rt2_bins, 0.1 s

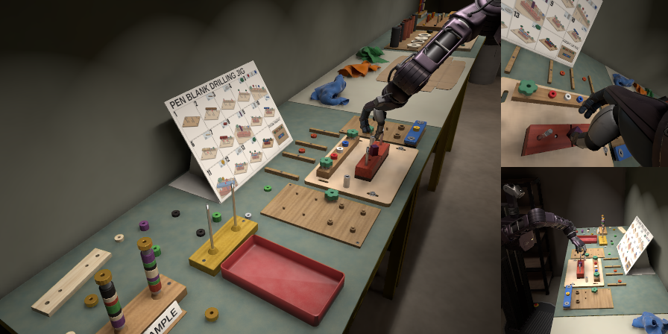R 495 9 122, 0 0 -100, 95 -31 0, 31, tips 12 18 104, 20 61 105, 5 61 105, -8 34 55, -18 33 49. Base. Camera -35 866 588, 67 -54 -51, -65 -76 -5

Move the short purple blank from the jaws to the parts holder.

0 129 122 120 129 128 120 157 128 128 128 128 128 128 128 128 128 128 128 128 128 128 128 128 128 128
